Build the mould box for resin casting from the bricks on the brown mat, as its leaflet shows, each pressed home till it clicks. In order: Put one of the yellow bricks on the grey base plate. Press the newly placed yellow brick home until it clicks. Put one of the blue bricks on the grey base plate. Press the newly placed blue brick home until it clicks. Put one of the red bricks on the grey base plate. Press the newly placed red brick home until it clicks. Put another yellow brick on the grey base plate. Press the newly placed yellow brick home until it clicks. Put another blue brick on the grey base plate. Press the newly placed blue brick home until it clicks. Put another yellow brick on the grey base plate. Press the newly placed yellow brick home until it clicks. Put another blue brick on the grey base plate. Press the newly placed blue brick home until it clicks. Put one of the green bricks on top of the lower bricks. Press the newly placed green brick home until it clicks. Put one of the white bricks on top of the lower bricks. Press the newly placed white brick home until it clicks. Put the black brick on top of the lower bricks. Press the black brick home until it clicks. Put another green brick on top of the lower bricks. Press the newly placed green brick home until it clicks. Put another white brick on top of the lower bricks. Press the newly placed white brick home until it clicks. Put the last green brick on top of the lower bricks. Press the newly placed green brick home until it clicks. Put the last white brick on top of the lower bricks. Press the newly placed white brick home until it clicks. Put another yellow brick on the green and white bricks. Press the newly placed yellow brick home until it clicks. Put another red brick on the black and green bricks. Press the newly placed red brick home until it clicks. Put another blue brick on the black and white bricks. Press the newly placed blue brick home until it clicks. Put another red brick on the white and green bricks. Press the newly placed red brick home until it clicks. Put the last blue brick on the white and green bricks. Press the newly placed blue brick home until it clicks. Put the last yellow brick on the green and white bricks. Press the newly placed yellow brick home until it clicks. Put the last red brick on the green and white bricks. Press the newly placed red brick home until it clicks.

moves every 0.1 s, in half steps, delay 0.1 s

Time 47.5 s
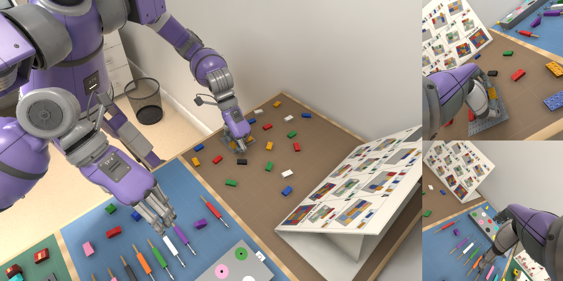C548 R464608308500600500586500449096t515488623i521606624m504606625r487607622e383587282 L512663388498600499441500581016t516475607i518433608m507456563r490457556e472620478

L500508500
L500506500
L500500500
L500494500
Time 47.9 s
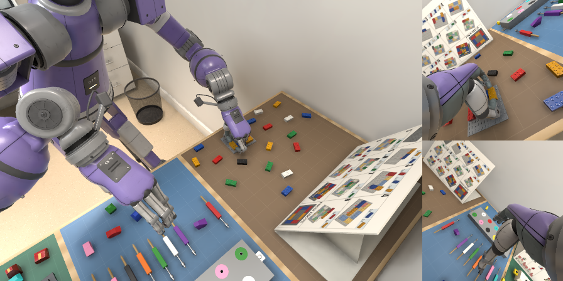C548 R464608308500600500586500449096t515488623i521606624m504606625r487607622e383587282 L512664388498600498441500581016t516475607i518433608m507456563r490457556e472620478

L500492500
hold
hold
hold
L500504500t500497498i501505498
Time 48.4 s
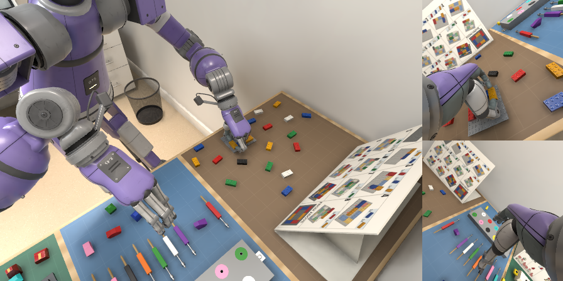C548 R464608308500600500586500449096t515488623i521606624m504606625r487607622e383587282 L512663388498600499441500581016t516475607i518433608m507456563r490457556e472620478

L500508500t500500499i500501500
Lt500501500i500499500
L500498500t500502500i500498500
L500484500t500503500i500498499
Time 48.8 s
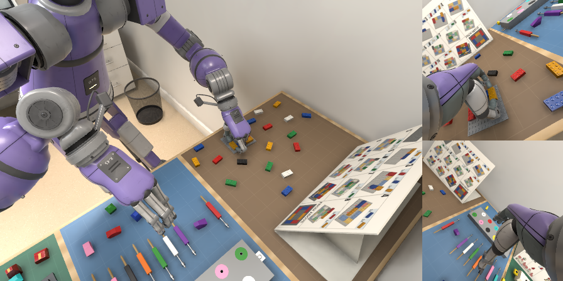C548 R464608308500600500586500449096t515488623i521606624m504606625r487607622e383587282 L512663388498600498441500581018t516476607i518431609m507456563r490457556e472620478

L500474500t500503500i500497499
L500480500i499497500m500500502r500501502
L500492500i499498500m500501506r500501505
Lt501500500m500502507r500501505
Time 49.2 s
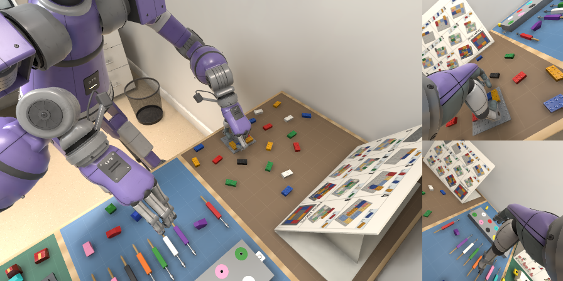C548 R464608308500600500586500449096t515488623i521606624m504606625r487607622e383587282 L512660388498600499441500581022t516479607i517428608m507456565r490458558e473619479

Lt501499500m500501507r500501505
Lt501497500i500503500m500500506r500502506
Lt501492500i501509500
Lt501488500i501511500
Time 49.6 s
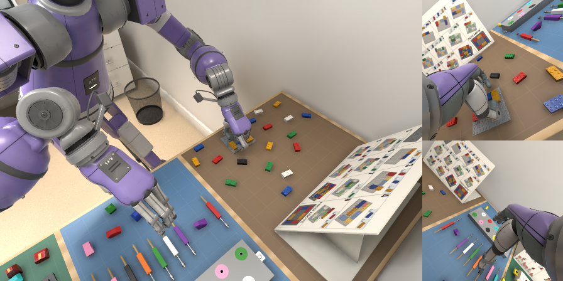C548 R464608308500600500586500449096t515488623i521606624m504606625r487607622e383587282 L512660388498600499441500581017t517476607i517431608m507457574r490460565e473619479

Lt500495500i500501499
Lt500500499i500501499m500500499r500500499
Lt500503500i500503500m500499500r500500501
Lt501500500i500504501
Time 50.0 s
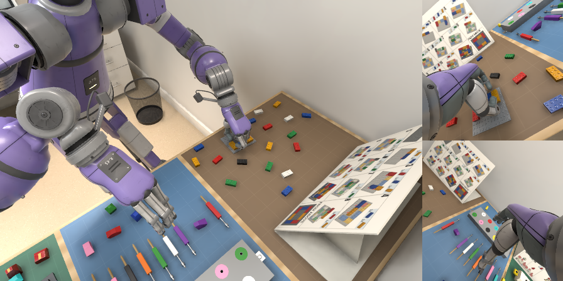C548 R464608308500600500586500449096t515488623i521606624m504606625r487607622e383587282 L512660388498600499441500581010t517471606i518435607m507457574r490460565e473619479

Lt500497500i500504500r500500501
Lt500496500
Lt500499499
Lt500498499i500503499m500500499r500500498
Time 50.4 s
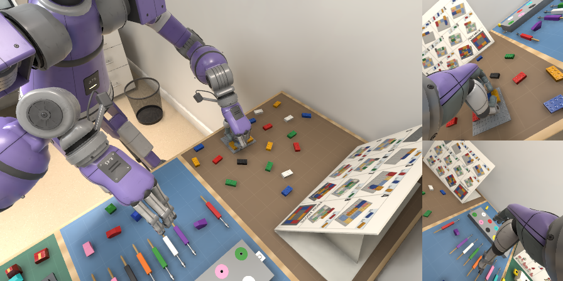C548 R464608308500600500586500449096t515488623i521606624m504606625r487607622e383587282 L512660388498600499441500581005t518468606i518440607m507456574r490460566e473619479

Lt500499500i500500501m499500500r500500499
Lt500499499i500502499
Lt500499500i500499500m500500501r500500501
Li500499500
Lt500499501
hold
L500500500500502500500
L500506502501506498500
L500514502503510495500
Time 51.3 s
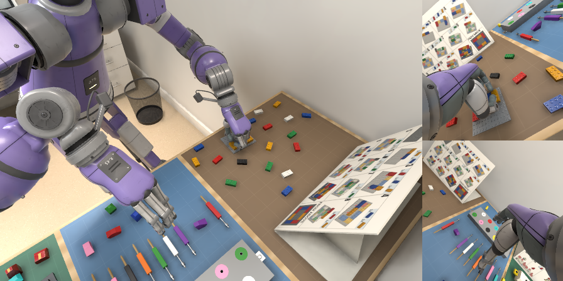C548 R464608308500600500586500449096t515488623i521606624m504606625r487607622e383587282 L512660388498600499442500581003t517466606i518440608m506456574r490460566e474619479

L499526502503510495500
L499532502
L497534505
L497534505
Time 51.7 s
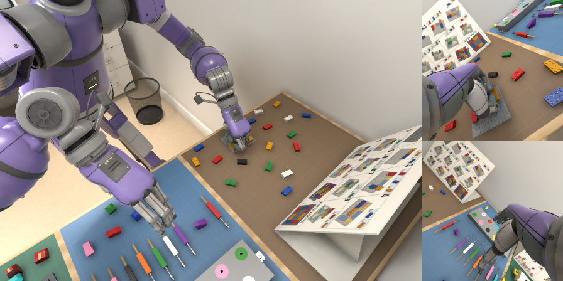C548 R464608308500600500586500449096t515488623i521606624m504606625r487607622e383587282 L512662388501600499446502584001t517465604i519441606m506456574r490460566e473619479

L495532505i499498502
Lt501499502i500500502m500500498r500500499
Lt501497501i500502501m500500497r500500497
Lt501496501i500503501m500500497
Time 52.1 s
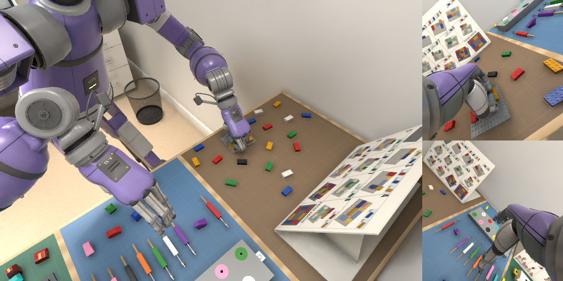C548 R464608308500600500586500449096t515488623i521606624m504606625r487607622e383587282 L512663388502600499446502584000t517464603i519441604m506456573r490460565e473619479

Lm500500497r500500497
Lm500500497r500500497
L495520505m500500497
L497512503t500500502m500500497r500500497
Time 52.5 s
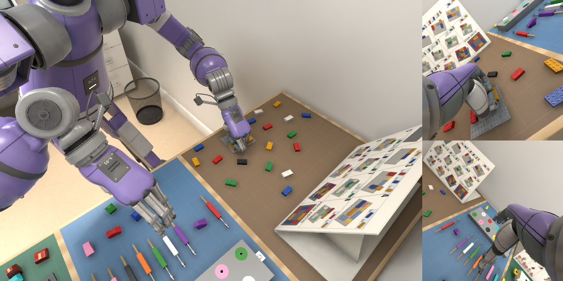C548 R464608308500600500586500449096t515488623i521606624m504606625r487607622e383587282 L513663388502600499446502584000t518461603i519442603m507456569r490460561e473619479

L499506502
L500502500i500501502m500500497r500499497
L500502500t500501501m500500497
L499502502t500502501i500500502r500499499
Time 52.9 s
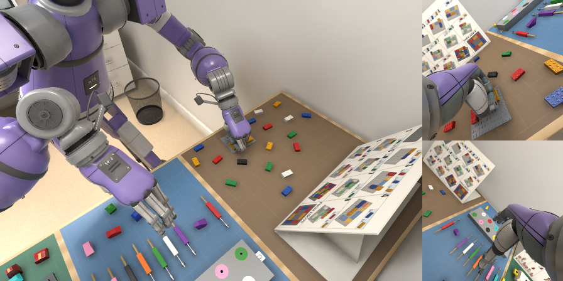C548 R464608308500600500586500449096t515488623i521606624m504606625r487607622e383587282 L513662388501600500446501584000t518461604i519443605m507456566r490459558e474619479

L499502502t500503501i499498502m500500501r500499501
Lm500500503r500500502
L500502500t500505502i499494503m500500506r500501506
L500490500t500508501i498487503
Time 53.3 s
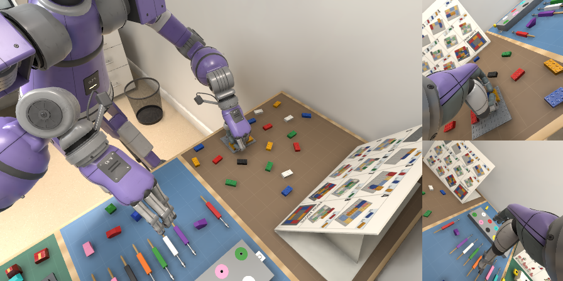C548 R464608308500600500586500449096t515488623i521606624m504606625r487607622e383587282 L513662388501600500446500584000t518464605i519442606m507456568r490459560e474619479

L501476498t499512501i497484502r500501506
L516468482500498502500t499509501i498490500m500500505
L535472458500494502500t500504500i500498499
L556482433500492500500t500501500i500503499
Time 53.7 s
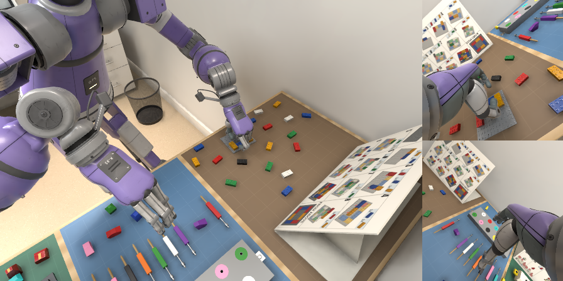C548 R464608308500600500586500449096t515488623i521606624m504606625r487607622e383587282 L516657384500600500444500583018t517475606i517428608m507456574r490460566e478619474

L568494417500492500500i500503500
L575498410500492500500
L576500407500490500500
L575500410500490498500
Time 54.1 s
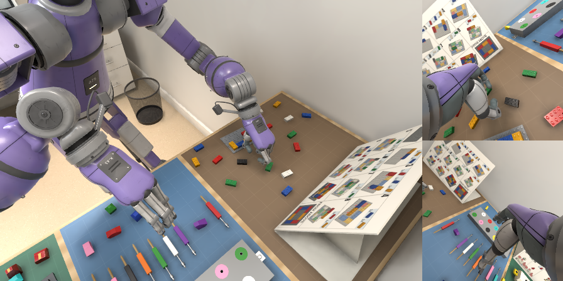C548 R464608308500600500586500449096t515488623i521606624m504606625r487607622e383587282 L531656366499600500439499580017t517476606i517431608m507456575r490460566e487622452

L573504412500492498500
L567510422500492498500
L558520432500492498500
L542526451
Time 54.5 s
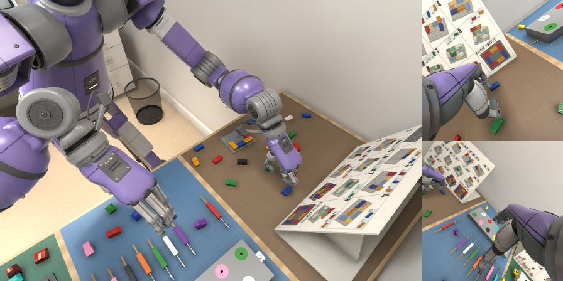C548 R464608308500600500586500449096t515488623i521606624m504606625r487607622e383587282 L544657352499600501436499576017t517476606i517431608m507456575r490460566e492620436

L525530469
L511522487
hold
hold
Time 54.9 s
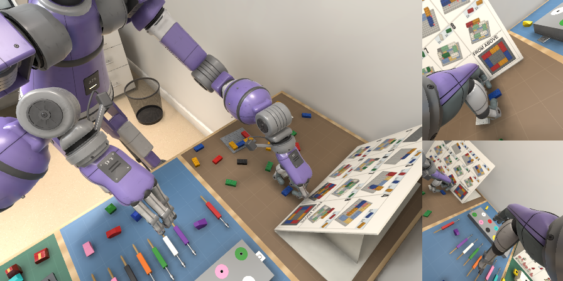C548 R464608308500600500586500449096t515488623i521606624m504606625r487607622e383587282 L548662346500600501434499576017t517476606i517431608m507456575r490460566e493618427

L500500502
L500500502500498500500
hold
L500508500t500496500i500505500
